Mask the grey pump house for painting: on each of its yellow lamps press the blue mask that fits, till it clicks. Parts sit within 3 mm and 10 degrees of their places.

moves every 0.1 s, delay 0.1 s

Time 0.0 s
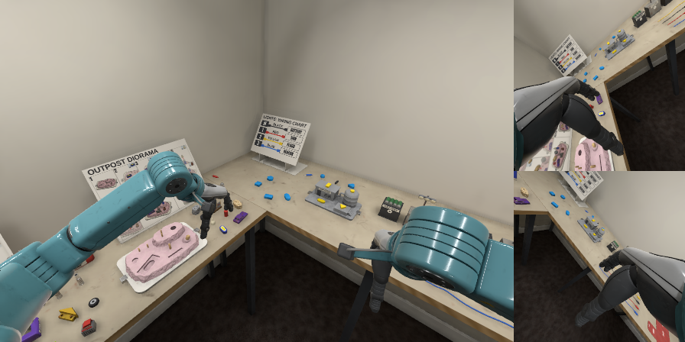C530 R555592316500600500545500589096t515488623i521606624m504606625e603562254 L471599362500600500455500411096t515512623i521394624m504394625e403581306 E526529

hold
B502500499
B509502497
B518504494
B527505492
B535506489
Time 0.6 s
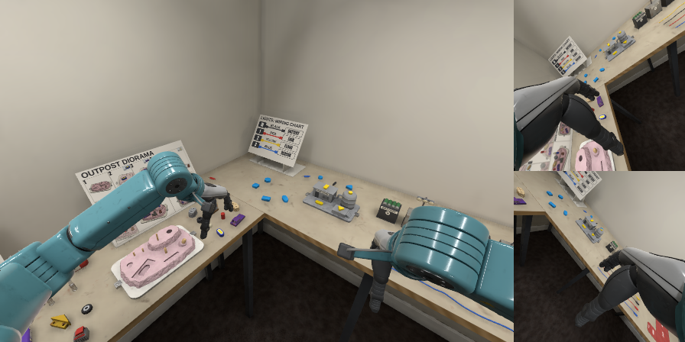C529 R559597318500600500545500589096t515488623i521606624m504606625e606567255 L475604365500600500455500411096t515512623i521394624m504394625e407585307 E526529

B543507487
B550509484
B555510482
B560511481
B563511480
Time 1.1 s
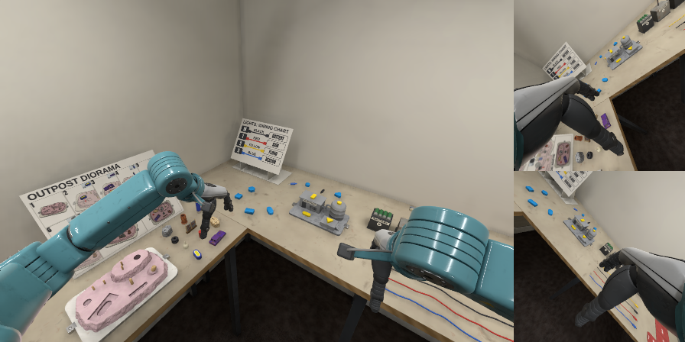C530 R561595320500600500544500590096t515488623i521606624m504606625e608565256 L477602367500600500456500410096t515512623i521394624m504394625e408584307 E526529

B566511479
B567511479
B567511479
B566511479
B564511479
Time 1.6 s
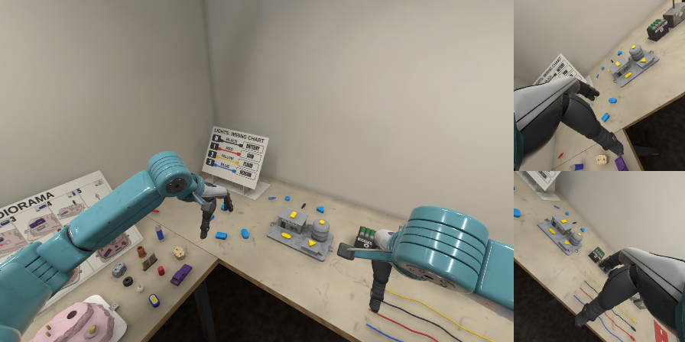C530 R559596319500600500544500590096t515488623i521606624m504606625e606566255 L476603366500600500456500410096t515512623i521394624m504394625e406585305 E526529

B561511480
B556510482
B550509484
B544508486
B537507489
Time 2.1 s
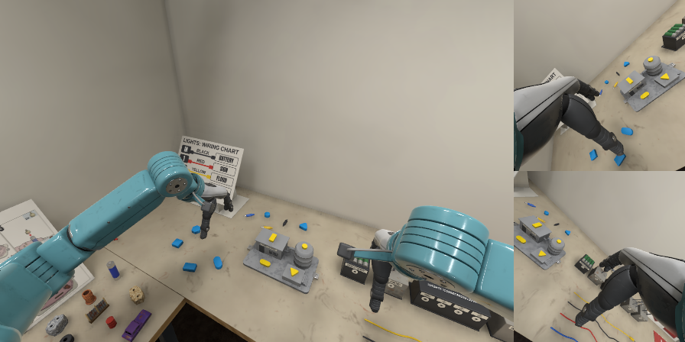C529 R560593319500600500544500590096t515488623i521606624m504606625e607563255 L476600365500600500456500410096t515512623i521394624m504394625e407581306 E526529

B529505491
B520504493
B511502496
hold
hold
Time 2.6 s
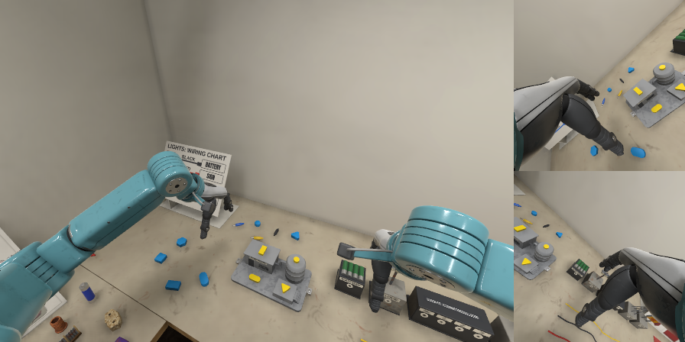C530 R560597318500600500544500590096t515488623i521606624m504606625e608567256 L476604364500600500456500410096t515512623i521394624m504394625e408585307 E526529

hold
hold
hold
E501505
E503526
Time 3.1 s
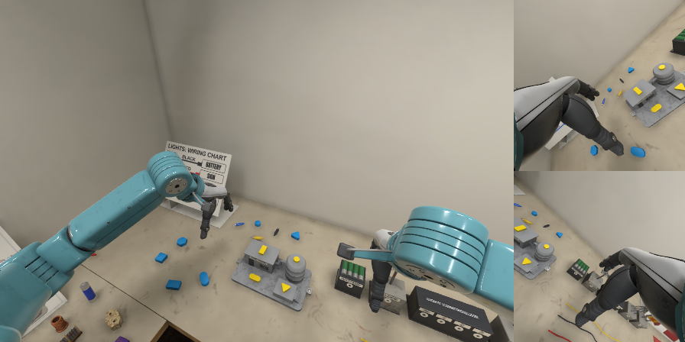C530 R560597318500600500544500590096t515488623i521606624m504606625e608567256 L476604364500600500456500410096t515512623i521394624m504394625e408585307 E526529

E505554
E507576
E508578
E506558
hold
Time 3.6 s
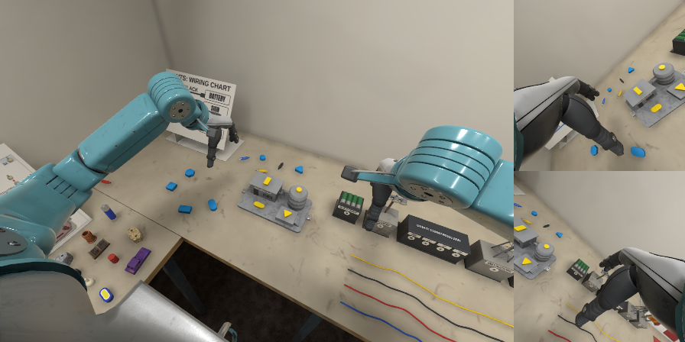C545 R560591319500600500546500589096t515488623i521606624m504606625e607560256 L477597367500600500454500411096t515512623i521394624m504394625e408579312 E528547

hold
hold
hold
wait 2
L497502499500498500500t500499500i500501500m500501500
L493505498500497500500t500496501i500505501m500505500
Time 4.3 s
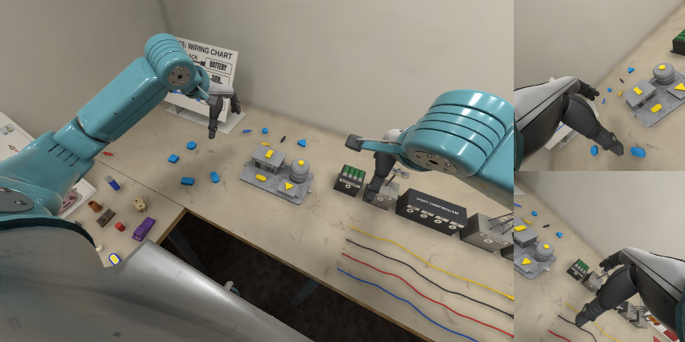C552 R559588316500600500548500588096t515488623i521606624m504606625e605557252 L477594366500600500452500412096t515512623i521394624m504394625e407576313 E529552

L486510497500495500500i500505501
L479514496500494500500t500492501i500507501m500507500
L472519495500493500500i500506500m500505500
L467523494500493500500t500492500i500507500m500507500
L466526493500493500500
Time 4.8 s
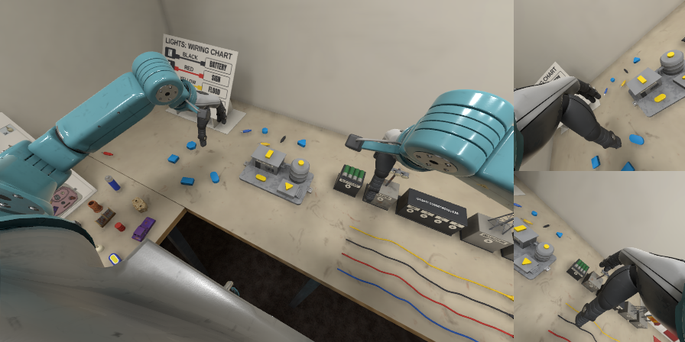C552 R559588316500600500548500588096t515488623i521606624m504606625e605557252 L467602364500600500461500408084t515503625i521404626m504402625e399575307 E529552

L466527493500493500500t500494500i500506500m500507500
L467527493500492500500t500495500i500505500m500510500
L467528492500492501500t500492500i500507500m500512500
L469530491500493501500t500489500i500510500m500510500
L472532492500493500500t500494500i500504500m500501500
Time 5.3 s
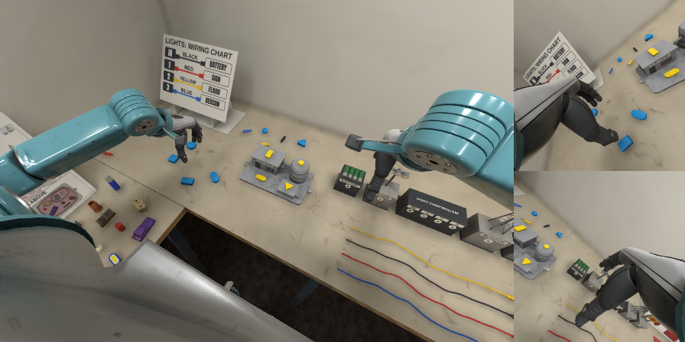C552 R559588316500600500548500588096t515488623i521606624m504606625e605558252 L450616361500600500474500403063t515493624i521413625m504416625e387573292 E529552

L478535494500493500500t499500500m500501500
L484538497500493501500t500497500i500504500m500503500
L492536498500495501500t500496500
L497530499
L499521500500499500500t500493500i500504500m500503500
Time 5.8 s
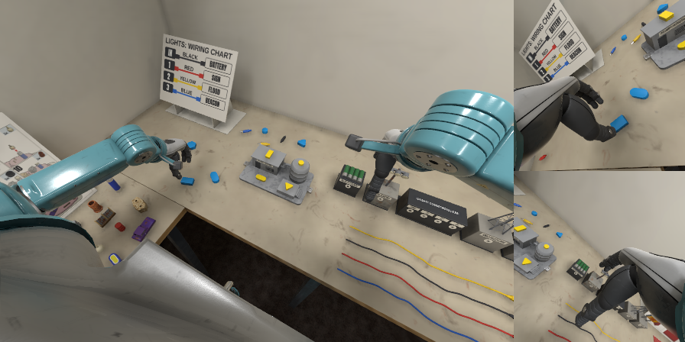C552 R559588316500600500548500588096t515488623i521606624m504606625e605558252 L441634358500600500484500401051t515487624i521421625m504421625e387581281 E529552

L500513500t501484498i500510499m500506499
L501506500t499500500i500499500m500501500
Lt500505500i500497500m500498500
L500500500
hold
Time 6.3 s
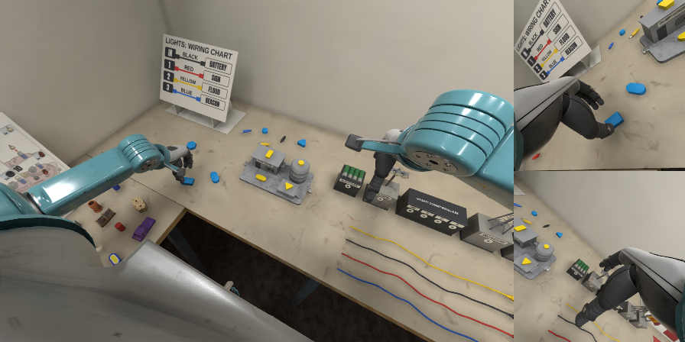C552 R559588316500600500548500588096t515488623i521606624m504606625e605557252 L441639358500600500485500401045t515483624i521423625m504422625e388584280 E529552

Lt500501500
L500501500t500497500i500501500m500501500
L499504500t500493500i500504500m500502500
L499505500t500498500i500501500m500501500
L499506499i500501500m500501500
L500506499m500502500
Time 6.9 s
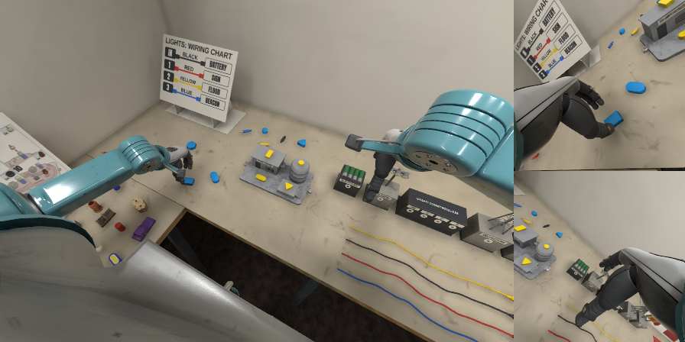C552 R559588316500600500548500588096t515488623i521606624m504606625e605557252 L440640358500600500485500401042t515480624i521424625m504423625e389584279 E529552

L500506499i500501500
L500505500
L500506500
L500506500t500498500i500502500
L500506500t500493499i500504499m500502499
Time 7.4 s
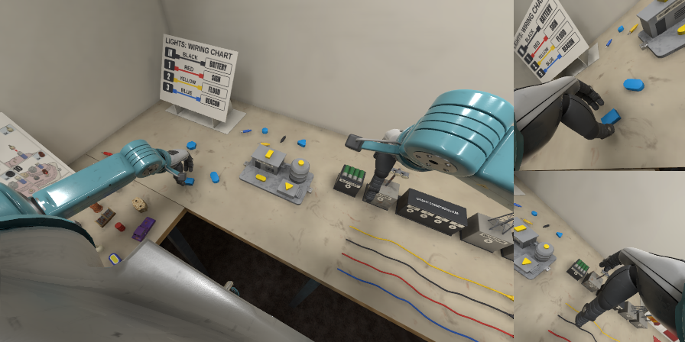C552 R559588316500600500548500588096t515488623i521606624m504606625e605557252 L440643358500600500485500401042t515482624i521425625m504425625e389585279 E529552

L500506500t500498500i500501500m500501500
L500506500t500501500
L500506500
L500506500
L500506500
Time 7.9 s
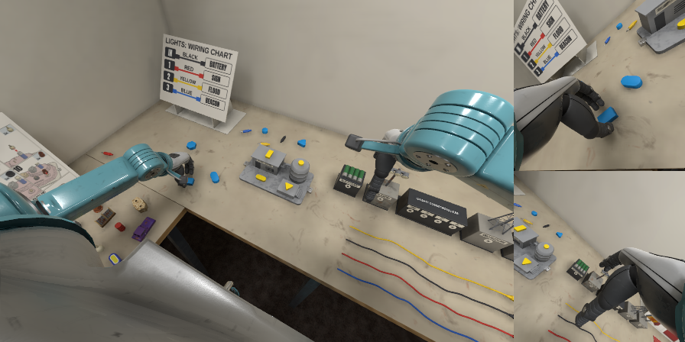C552 R559588316500600500548500588096t515488623i521606624m504606625e605557252 L440647358500600500485500401039t515480624i521426625m504426625e390587278 E529552

L500505501
L500504501
hold
hold
hold
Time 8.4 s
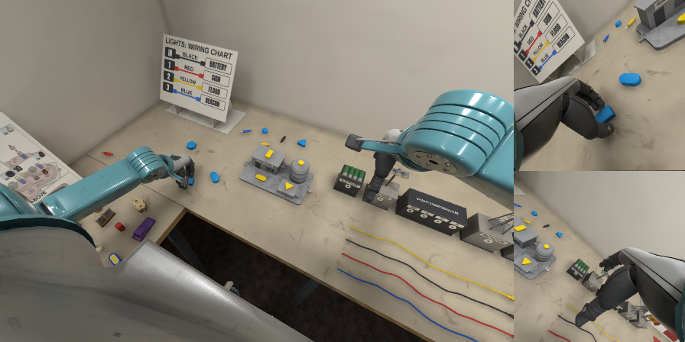C552 R559588316500600500548500588096t515488623i521606624m504606625e605557252 L440649358500600500485500401040t515481624i521426625m504426625e391588278 E529552

Lt500497500i500504500m500503500
Lt500491500i500509500m500509500
Lt500489500i500512500m500512500
Lt500489500i500508500m500511500
Lt500497500i500505500m500505500
Lt500495499i500504499m500501499
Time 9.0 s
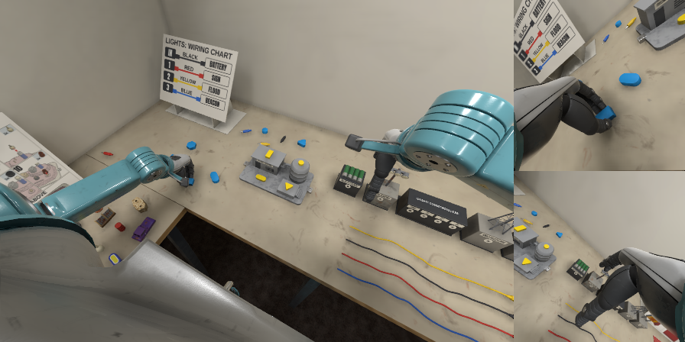C552 R559588316500600500548500588096t515488623i521606624m504606625e605557252 L440649358500600500485500401020t515472625i521436626m504437626e391588278 E529552

Lt501484494i500511496m500504497
Lt503473490i499517493m500508496
Lt503473489i499518493
Lt503473490i499519493m500510497
hold
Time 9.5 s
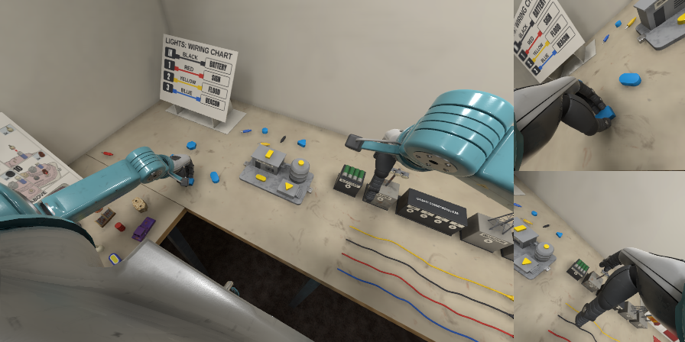C552 R559588316500600500548500588096t515488623i521606624m504606625e605557252 L440649358500600500485500401017t515470624i521438625m504437625e391588278 E529552

hold
Lt503474490i498518493
Lt503476491i498516494m501508496
L500499500t503477492i499515495m501508497
L500498500t503478493
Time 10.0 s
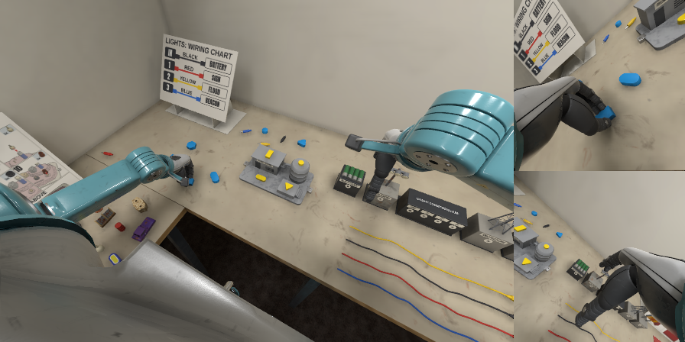C552 R559588316500600500548500588096t515488623i521606624m504606625e605557252 L440649358500600500485500401017t515470624i520438625m504437625e391588278 E529552

L500495500m500507497
L500493500t502479493
L500490500500501500500i499514495
L500487500500503500500t502480493
L500483500500507500500
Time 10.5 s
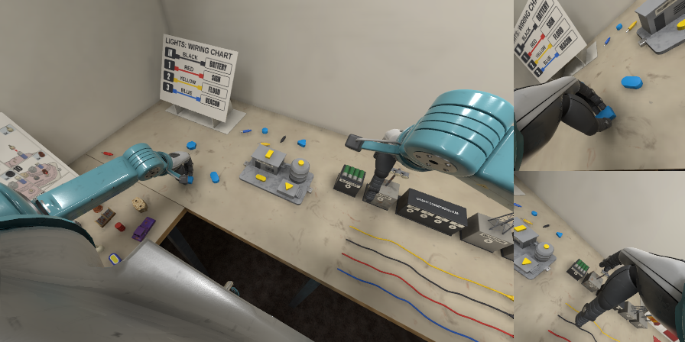C552 R559588316500600500548500588096t515488623i521606624m504606625e605557252 L441645358500600500484500401017t515471624i521438625m504437625e390586278 E529552

L500481500500511500500t502479493
L503479501500514500500
L507477502500517500500
L512477503500518500500
L516478504499518500500
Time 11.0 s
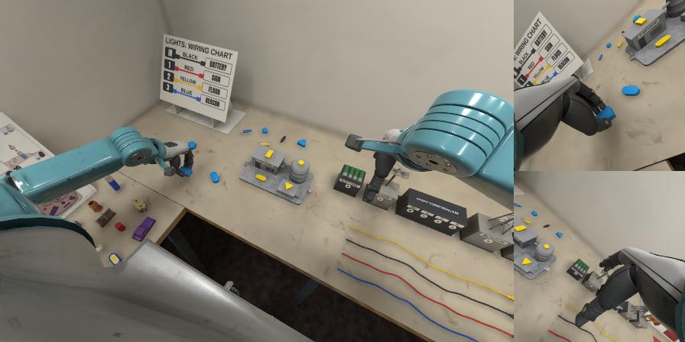C552 R559588316500600500548500588096t515488623i521606624m504606625e605557252 L443634359500600500461500408018t515471624i521438625m504438625e384575283 E529552

L521480505499518500500
L524483506500518500500
L525486507500518499500
L526487508500518499500
L527488508500517500500
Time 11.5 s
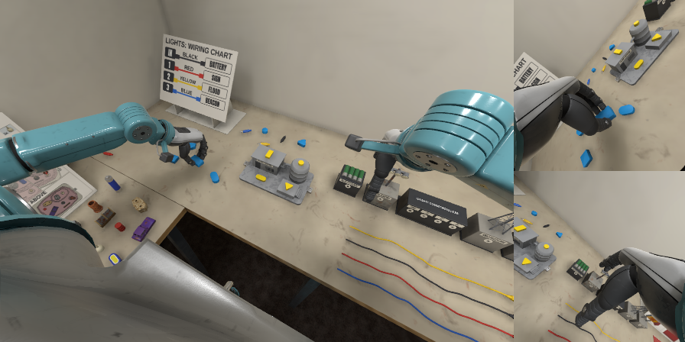C552 R559588316500600500548500587096t515488623i521606624m504606625e605557252 L454625362500600500433500425017t515471624i521438625m504438625e384565295 E529552

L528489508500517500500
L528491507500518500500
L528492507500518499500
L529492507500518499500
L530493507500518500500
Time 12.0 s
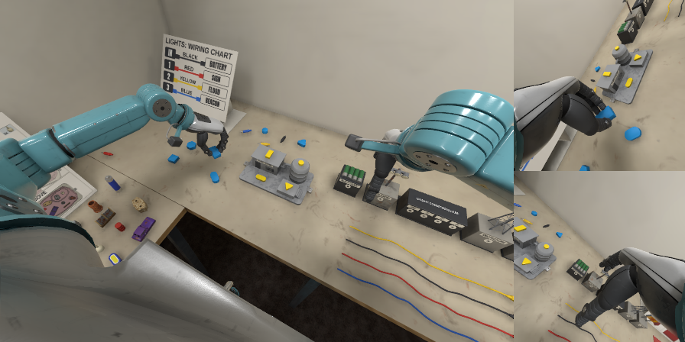C552 R559588316500600500548500587096t515488623i521606624m504606625e605557252 L469620366500600500413500450017t515471624i521438625m504438625e394571305 E529552

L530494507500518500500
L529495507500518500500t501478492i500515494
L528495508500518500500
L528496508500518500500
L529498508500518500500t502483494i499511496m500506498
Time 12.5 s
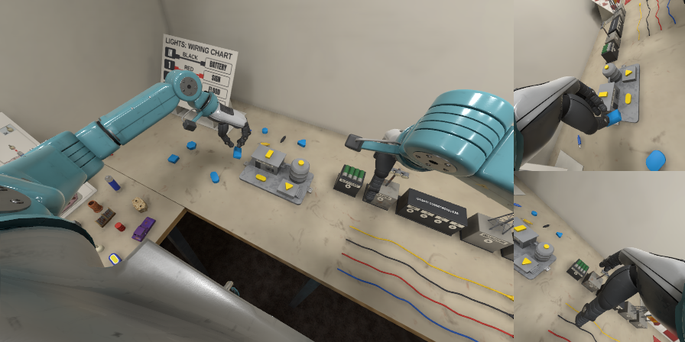C552 R559588316500600500548500588096t515488623i521606624m504606625e605557252 L484617369500600500402500482000t515458620i521448622m504442623e410577315 E529552

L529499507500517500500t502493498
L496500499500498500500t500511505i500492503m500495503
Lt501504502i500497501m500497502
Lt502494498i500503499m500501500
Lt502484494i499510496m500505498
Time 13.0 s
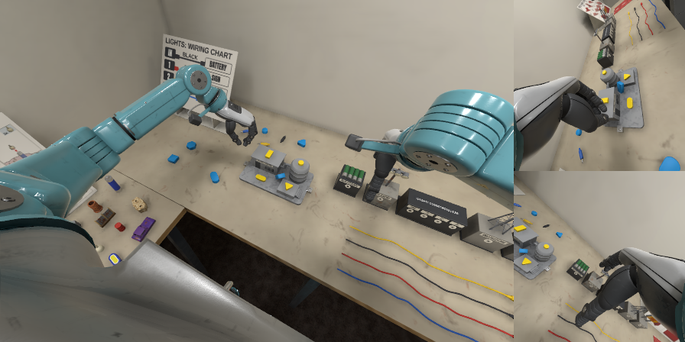C552 R559588316500600500548500588096t515488623i521606624m504606625e605557252 L488617370500600500400500490003t515461622i521444624m504442624e417577318 E529552

hold
Lt499511503i500494502m500495502
Lt500512504m500496502
Lt500513504i501491503m500496502
Lt500517504i500482504m500506494
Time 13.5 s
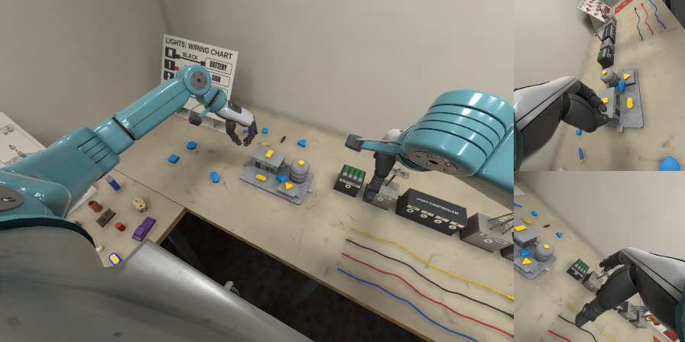C552 R559588316500600500548500588096t515488623i521606624m504606625e605557252 L488617370500600500401500490007t515464623i521441625m504442625e417577318 E529552

Lt500530503i497470503m501517474
Lt500538500i496463499m502516458
Lt501532497i495470495m502508463
Lt500521496m501499476
hold
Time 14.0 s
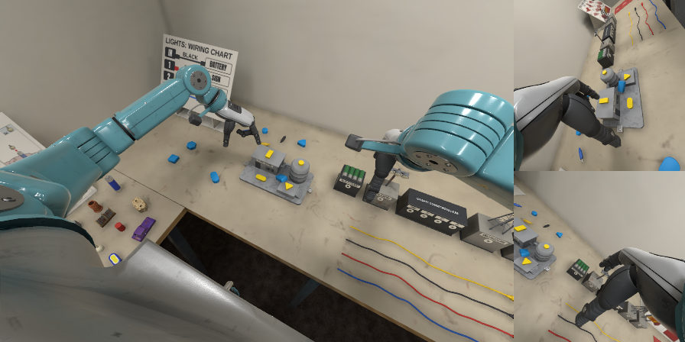C552 R559588316500600500548500588096t515488623i521606624m504606625e605557252 L488617370500600500401500490062t515506625i517398625m506458581e417577318 E529552

hold
hold
hold
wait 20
L502500499500496500500
L504500497500492500500
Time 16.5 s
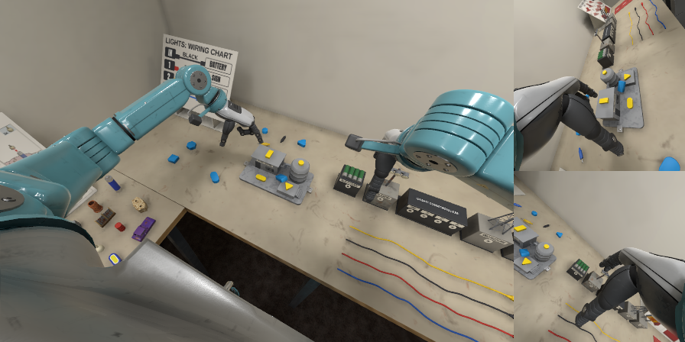C552 R559588316500600500548500588096t515488623i521606624m504606625e605557252 L488617370500600499401500489071t515512623i516394624m506457575e417577318 E529552

L507501495500488500500
L511503492500485500500
L516503489500483500500
L519503487500482500500
L521502486500482500500
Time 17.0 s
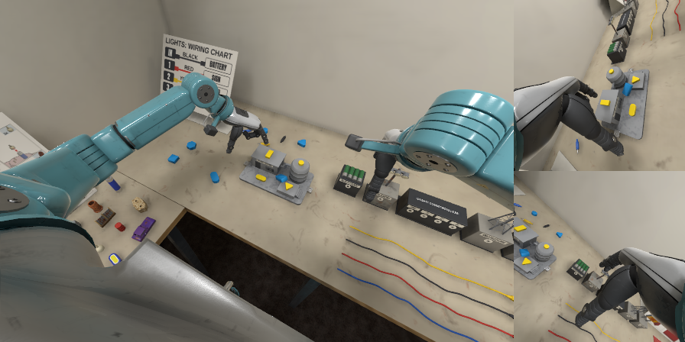C552 R559588316500600500548500588096t515488623i521606624m504606625e605557252 L494618366499600499406499465071t515512623i515394624m506457575e415580316 E529552

L521503485500482500500
L521504485500483500500
L520505486500483500500
L520506486500482500500
L520507487500482500500
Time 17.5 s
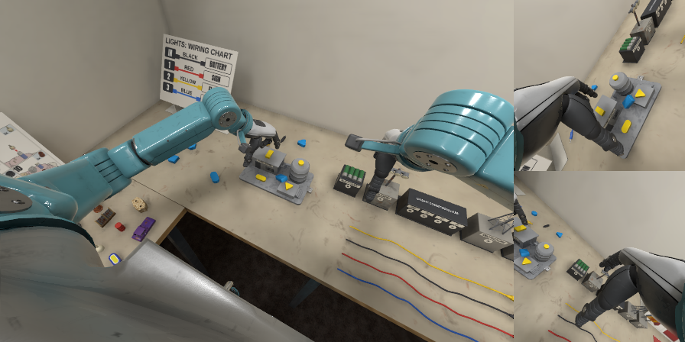C552 R559588316500600500548500588096t515488623i521606624m504606625e605557252 L504620359500600499422499437071t515512623i515394624m506457575e421586314 E529552

L520508487500482500500
L519511488500483500500
L515514490501484500500
L511517492501485500500
L507518494500490500500
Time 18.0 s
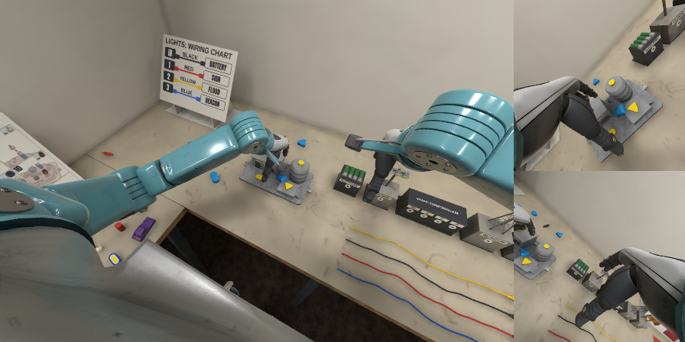C552 R559588316500600500548500588096t515488623i521606624m504606625e605557252 L513626353500600499446500416071t515512623i515394624m506457575e432594309 E529552

L505516496500495500500
L504511498
L503506499
L501503500
hold
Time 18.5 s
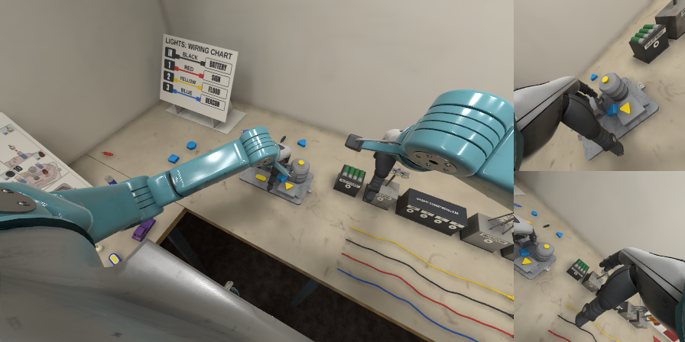C552 R559588316500600500548500588096t515488623i521606624m504606625e605557252 L516632351500600499452500412071t515512623i515394624m506457575e436598306 E529552

L500500500
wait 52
L500501500
L500502500
L500503499
L500505499
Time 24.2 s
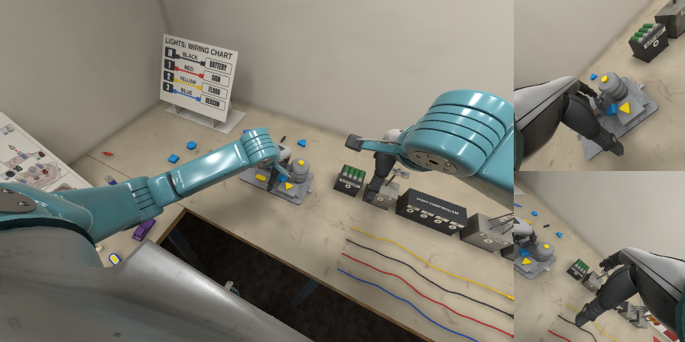C552 R559588316500600500548500588096t515488623i521606624m504606625e605557252 L516632351500600500452500412071t515512623i515394624m506457575e436598306 E529552

L500506500
L500506500
L500506500
L500506499
L500506499
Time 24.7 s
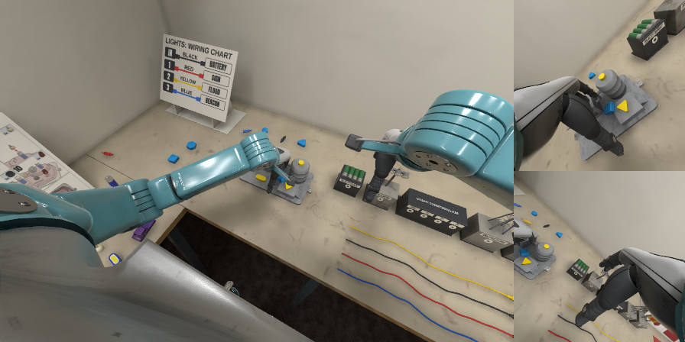C552 R559588316500600500548500588096t515488623i521606624m504606625e605557252 L516635351500600500452500412071t515512623i515394624m506457575e436599305 E529552

L500506500
L500506500
L501505500
L501505500
L500506500
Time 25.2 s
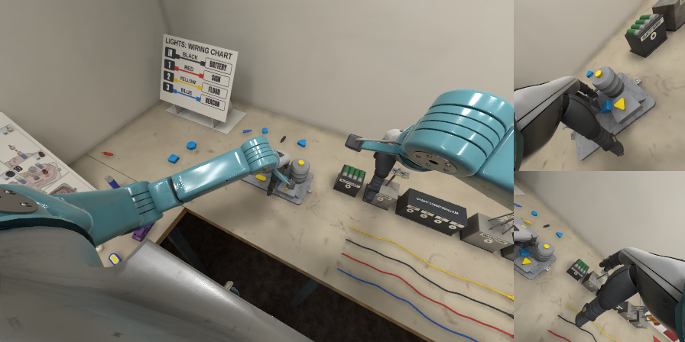C552 R559588316500600500548500588096t515488623i521606624m504606625e605557252 L516638351500600499452499412071t515512623i515394624m506457575e436599304 E529552

L500506500
L500506500
L500506500
L500505500
L500505500
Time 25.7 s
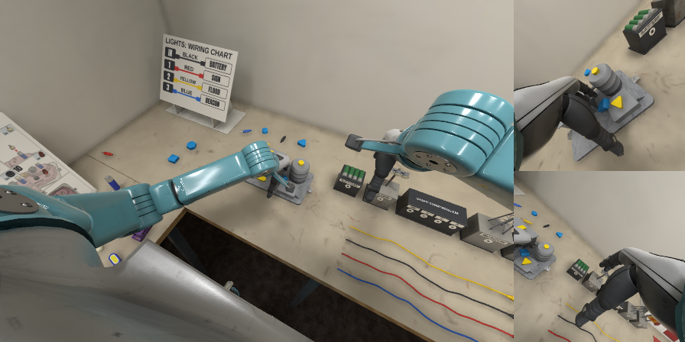C552 R559588316500600500548500588096t515488623i521606624m504606625e605557252 L516641351500600500452500412071t515512623i515394624m506457575e436600303 E529552

L500506500
L500507500
L500506500
L500506500
L500506500
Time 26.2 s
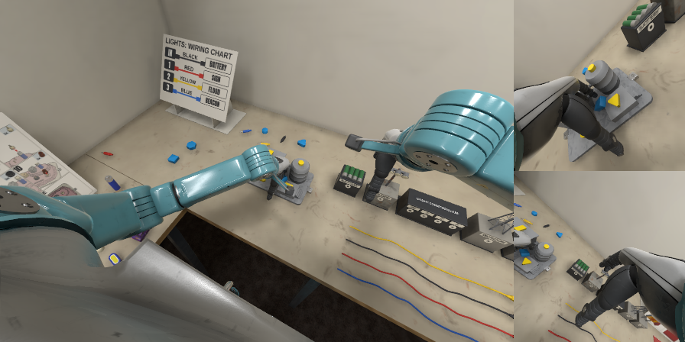C552 R559588316500600500548500588096t515488623i521606624m504606625e605557252 L516644351500600499452500412071t515512623i515394624m506457575e436601302 E529552

L500506500
L500506500
L500505500
L500503500
hold
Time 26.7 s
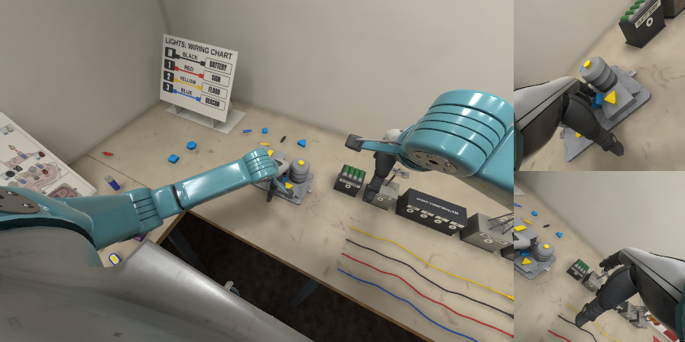C552 R559588316500600500548500588096t515488623i521606624m504606625e605557252 L516647351500600500452500412071t515512623i515394624m506457575e436601301 E529552

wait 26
L500500499
hold
L498500498
L497500498
L497500498
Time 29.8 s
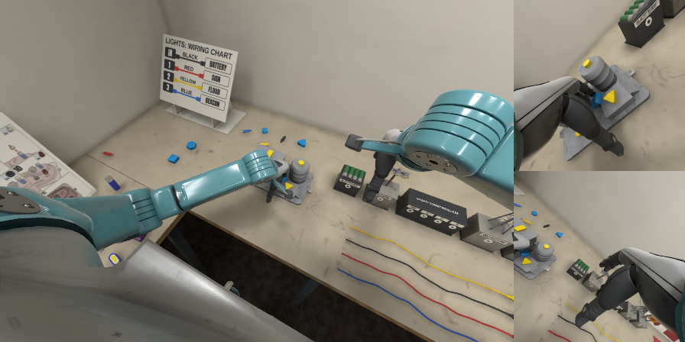C552 R559588316500600500548500588096t515488623i521606624m504606625e605557252 L515648350500600500452500412071t515512623i515394624m506457575e436602301 E529552

L497499497
L496499496
L496500496
L498500496
L498500496
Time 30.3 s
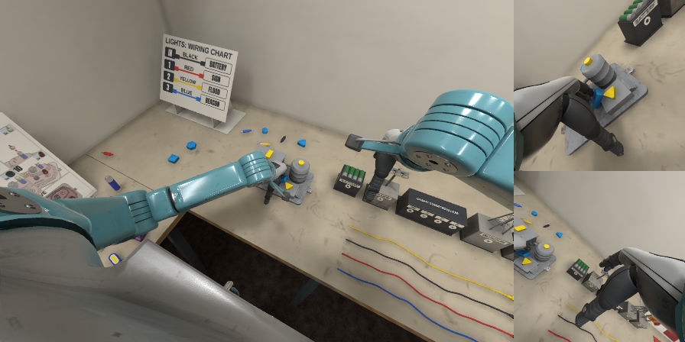C552 R559588316500600500548500588096t515488623i521606624m504606625e605557252 L514647349500600500452500412072t515512623i515393623m506457575e434602300 E529552

L497500496i500502501
L500500500i500504501
Li500506502
Li500506502
Li500504502
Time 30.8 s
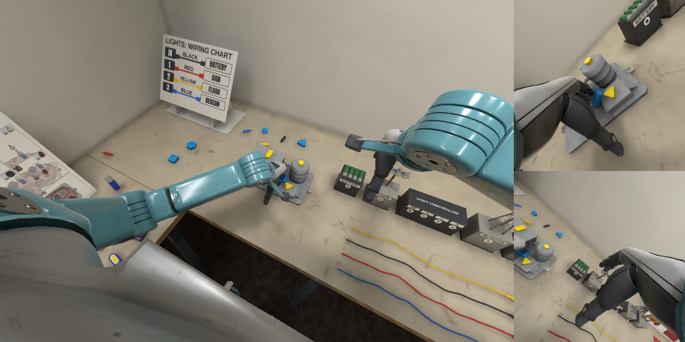C552 R559588316500600500548500588096t515488623i521606624m504606625e605557252 L513647349500600500452500412072t515513623i515393623m506457575e433602300 E529552

hold
Li501505501
Li501506502
L500502499
Li501505501
